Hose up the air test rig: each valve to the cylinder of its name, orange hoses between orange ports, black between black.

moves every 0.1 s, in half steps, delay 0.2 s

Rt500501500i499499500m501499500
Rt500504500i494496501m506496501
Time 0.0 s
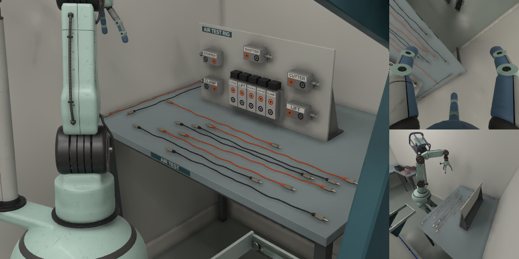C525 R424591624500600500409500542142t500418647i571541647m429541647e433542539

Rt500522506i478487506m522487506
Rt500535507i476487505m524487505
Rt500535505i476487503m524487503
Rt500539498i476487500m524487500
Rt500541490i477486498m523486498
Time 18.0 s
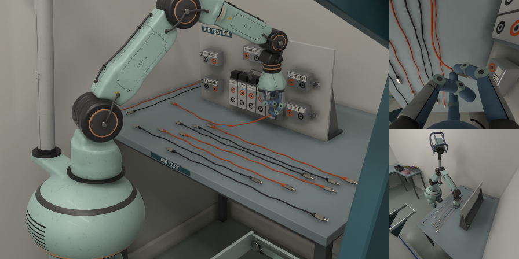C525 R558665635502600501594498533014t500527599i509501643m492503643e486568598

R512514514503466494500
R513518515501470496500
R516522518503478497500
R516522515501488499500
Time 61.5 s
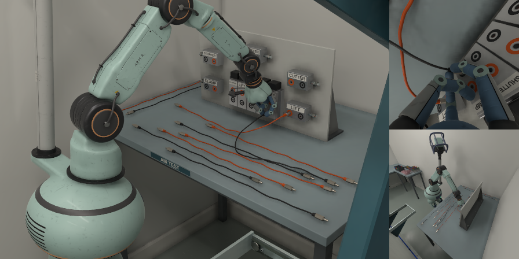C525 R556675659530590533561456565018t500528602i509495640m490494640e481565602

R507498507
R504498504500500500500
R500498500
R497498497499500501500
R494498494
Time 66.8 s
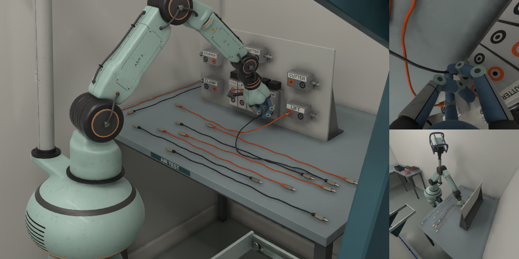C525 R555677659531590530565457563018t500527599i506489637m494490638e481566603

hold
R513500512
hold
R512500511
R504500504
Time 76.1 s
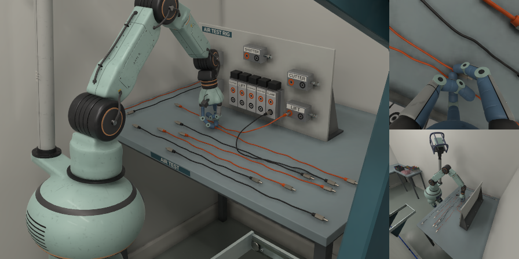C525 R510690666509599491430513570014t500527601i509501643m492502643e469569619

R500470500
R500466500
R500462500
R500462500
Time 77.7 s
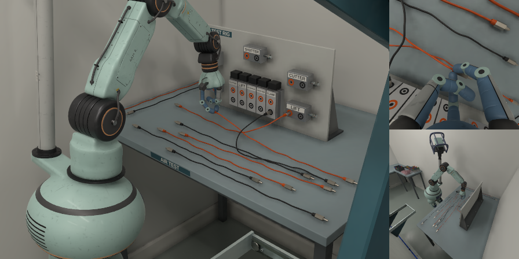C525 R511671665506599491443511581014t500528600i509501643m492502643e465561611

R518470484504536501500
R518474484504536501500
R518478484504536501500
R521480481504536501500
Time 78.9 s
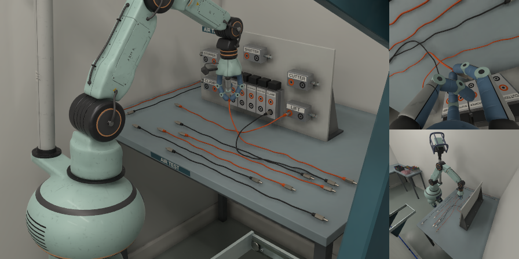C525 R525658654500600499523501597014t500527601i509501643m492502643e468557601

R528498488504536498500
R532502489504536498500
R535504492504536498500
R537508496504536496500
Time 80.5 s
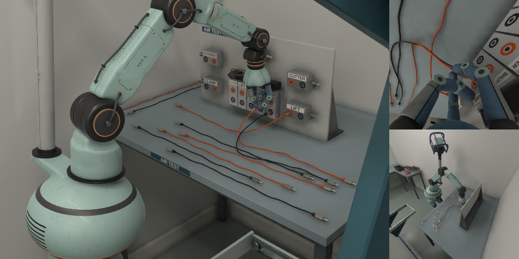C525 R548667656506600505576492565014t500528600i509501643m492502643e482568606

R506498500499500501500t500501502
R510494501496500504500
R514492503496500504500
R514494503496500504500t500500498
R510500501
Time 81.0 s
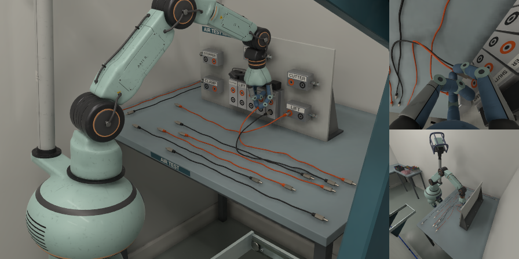C525 R550666656504600503576495565015t500528602i509501643m492502643e483571607

R507504501t500499498
R508504500
R508506500
R508506500
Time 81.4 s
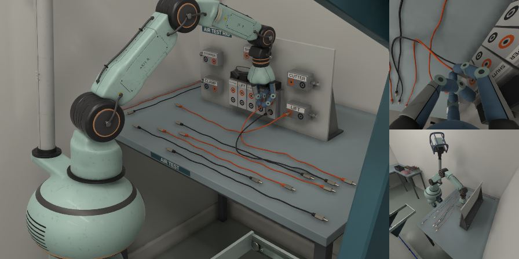C525 R552666657502600502576497565014t500528600i509501643m492502643e485573607

R509504503
R507502504
R506502503
R504500504501500499500
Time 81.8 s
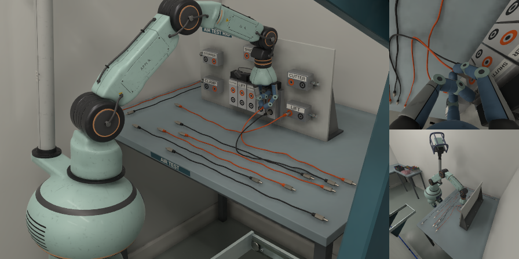C525 R554667657502600502576497565014t500528600i509501643m492502643e487575608

R504498507504500496500
R503494506507500490500
R502492504510500487500
R502492504514500486500
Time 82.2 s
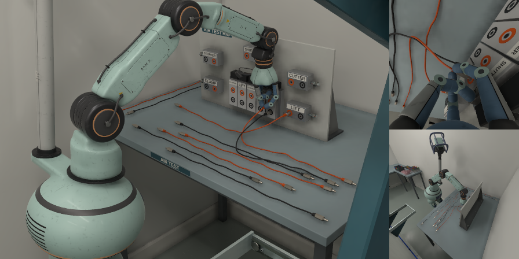C525 R554667658504600504576494565014t500528600i509499642m492500642e486573607

R501492501514500486500
R501490501511500486500
R500492503511500486500
hold
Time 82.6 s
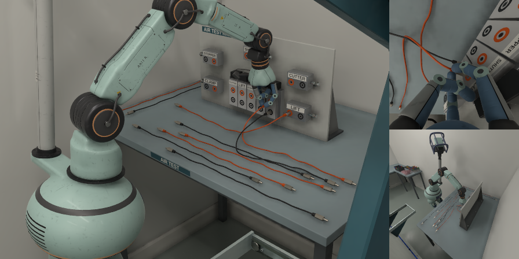C525 R554666658515598512575481564015t500528600i509498642m491499642e481567604

R501498501503500497500
hold
hold
hold
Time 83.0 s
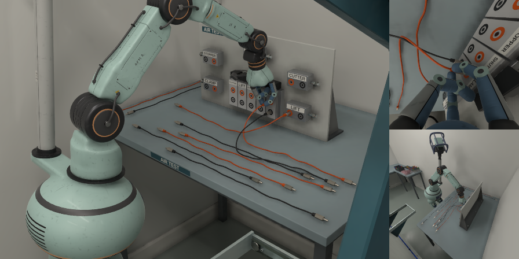C525 R554665658519597516574475563015t500527600i510498642m491499642e480565603

R501498501507500493500
R503500503512500487500
R503498503514500483500
R504498504514500483500
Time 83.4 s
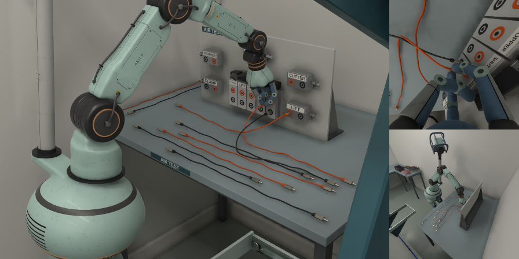C525 R555665658523596519573470562015t500528600i510498642m491499642e478563602

R506498508511500486500
R509498508508500491500t500501502
R512498511506500494500i490504497
R513498512504500496500i491505498m512504496
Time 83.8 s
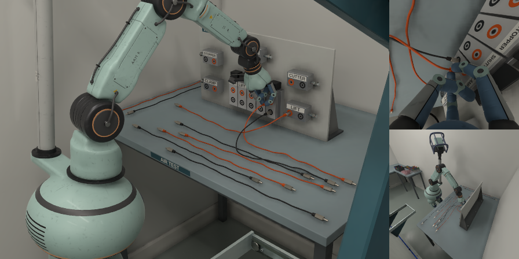C525 R555665659532591527569458559016t500528600i510496642m491497641e476561600

Rt500500499i491507499m511506497
R509498508t500499498i492509499m511508497
R509498508
hold
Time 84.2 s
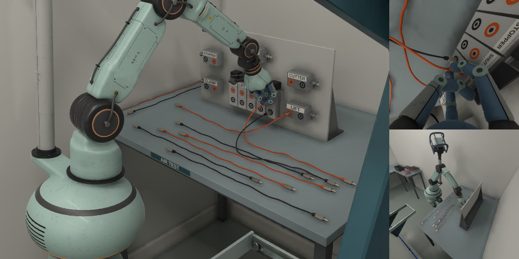C525 R556665660533590529568456558018t500528601i510493641m491494640e476561600

hold
R504500504
R500500500500500500500
R496500499497500503500
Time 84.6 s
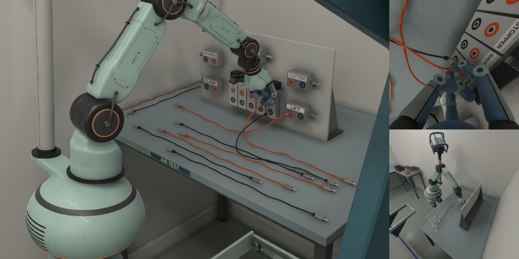C525 R556665659534590529568456558017t500528600i511494641m492495640e476561600

R494502497
R494502494497500503500
R493500493
R494500494499500501500
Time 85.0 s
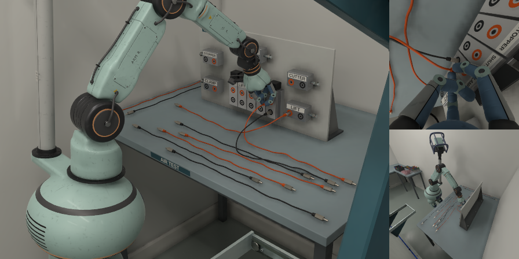C525 R555665658532591527569459559015t500527600i511501643m492501642e476561600

hold
hold
hold
Rt500500501i507504499m493504499
hold
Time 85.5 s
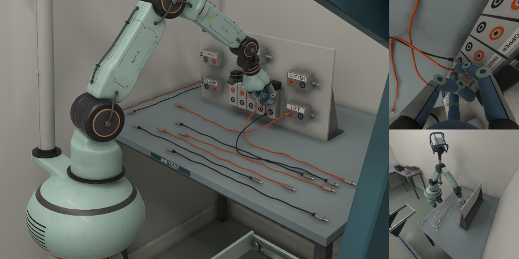C525 R554666658531591526569460560016t500528600i511503644m492504643e475560600

Rt500501502i507504499m493504499
Rt500501502i506504501m493504502
Ri501502503m497502503
Rt500500498i497500502m500500503
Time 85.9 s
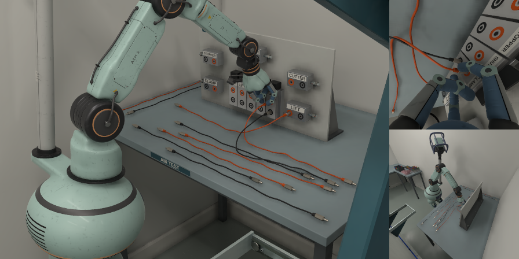C525 R554665657531591526569460560027t500528602i518508643m485508642e475560600

Ri496500502m502499502
Rt500499498i497500502m502499502
hold
hold
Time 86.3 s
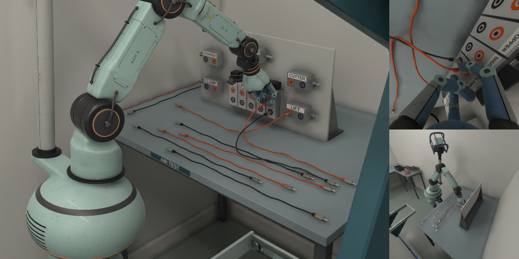C525 R554665657531591526569460560026t500528600i516509646m485509645e475560600

Rt500500501
hold
Rt500501502
R496504496501498499500
R491506492503494497500
R491506492504492496500
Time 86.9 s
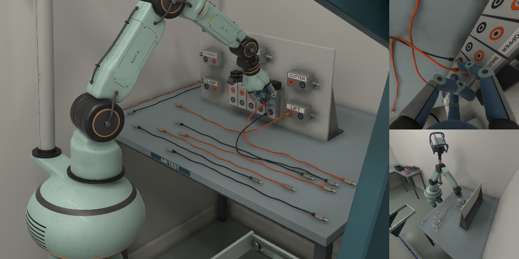C525 R553666657531591527569459560026t500528602i515509647m485508646e475560599

R491508492503492497500
R496506493501494499500
hold
hold
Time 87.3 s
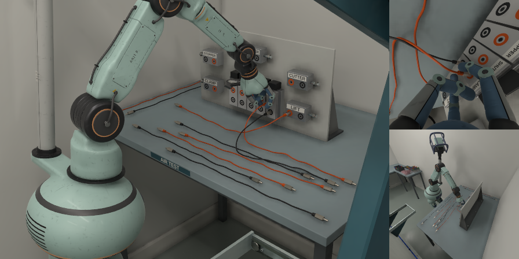C525 R552667655532590530565456563026t500529602i515509647m485508646e474559598

hold
Ri493496500m508496499
Ri486492492m513492493
Ri486492492m514492492
Ri486492491m512493492
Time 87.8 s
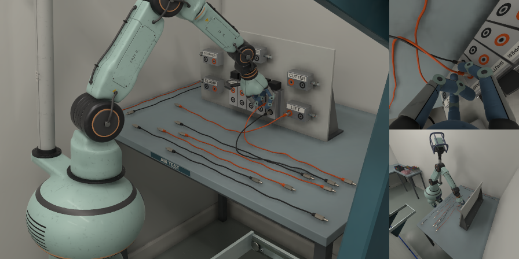C525 R552667655532590530564456563018t500529602i510506646m491505645e474559598

Ri486493491
Ri486494490m510495494
Rt500499499
Rt500499498
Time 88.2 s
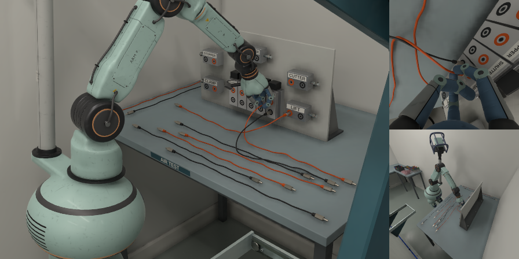C525 R552667656532590530564456563012t500528601i506502643m493502643e475559598

Rt500499498i487495491
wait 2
R499498501
R500498506t500500501
R506500508
R510500510t500501502m511497494
R513500512m516500492
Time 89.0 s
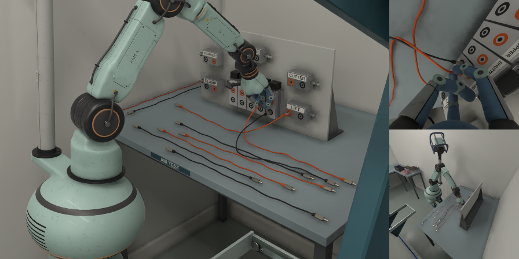C525 R552667657531590530564456563011t500528600i506500642m493500642e475560599

R514500514t500500498m515501493
R516500515i487502494m514504494
R517500517i487504495m512506496
R520500519i487506496m511507497
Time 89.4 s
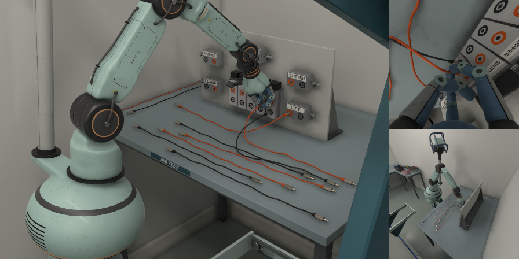C525 R554667658531590530565457563015t500528601i507493639m495493639e476561600

R522500521t500500501i486506496m514507496
hold
hold
hold
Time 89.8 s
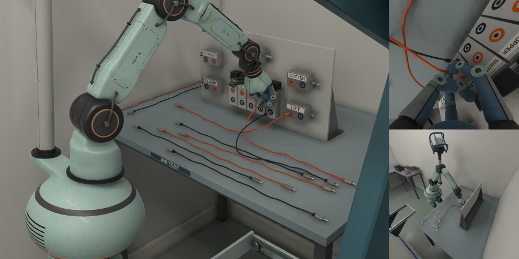C525 R556667660531590530565457563020t500528600i507488637m494489637e478562601

R504500504
R496500496
R490502493
R488500492t500500499
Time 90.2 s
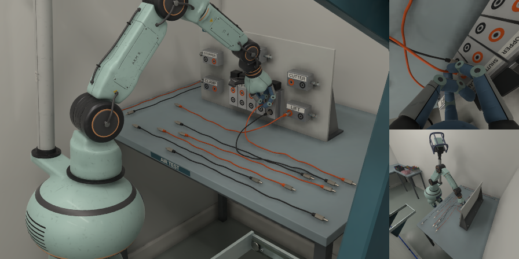C525 R555667659531590530564456563017t500528600i507491639m494492639e477561600

R488500492i485502493m516503493
R491500492i486500493m514502493
Rm515499492
Rt500500501
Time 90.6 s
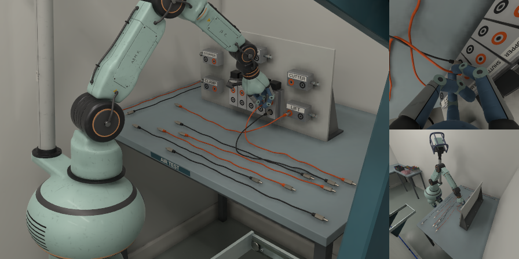C525 R553667657532590531564456563011t500528599i507499642m494499642e475560599

Rt500500502
hold
Rt500500502i505507504m494507504
Ri508509504m491508504
Rt500500498i509510504m490509504
Ri508509502m490509503
